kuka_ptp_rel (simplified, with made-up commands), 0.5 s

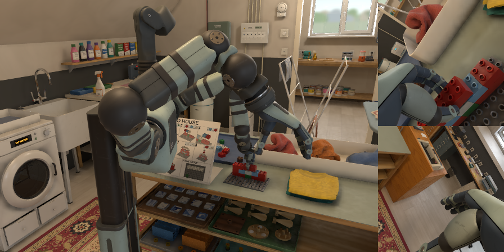R joints 170 59 50 103 84 -20 -53, 435 -357 441, 0 0 -100, 100 0 0, 81, tips 13 -10 103, 18 89 104, 3 90 105, -11 90 102. L joints 121 -6 -5 118 29 8 72, 432 341 67, -2 2 -100, -37 -93 -1, 26, tips 13 -19 104, 20 -58 105, 6 -58 105, -8 -36 46. Torso joints 794. Base. Camera 311 -975 701, -12 94 -31, 99 12 -2

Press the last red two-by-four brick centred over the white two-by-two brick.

R: PTP_REL {A1 -0.37, A2 -0.39, A3 0.04, A4 -0.20, A5 -0.28, A6 -0.03, A7 0.17}
L: PTP_REL {A1 -2.08, A2 0.14, A3 -0.05, A4 -1.47, A5 0.10, A6 0.42, A7 0.34}
L: GRIP(10.8)
L: SET_thumb({thumb_x 1.5, thumb_y -12.3, thumb_z -6.0})
L: SET_index({index_x -0.9, index_y 6.2, index_z -2.3})
L: SET_middle({middle_x -0.3, middle_y 7.0, middle_z -4.1})
L: SET_ring({ring_x 0.0, ring_y 0.0, ring_z 1.1})
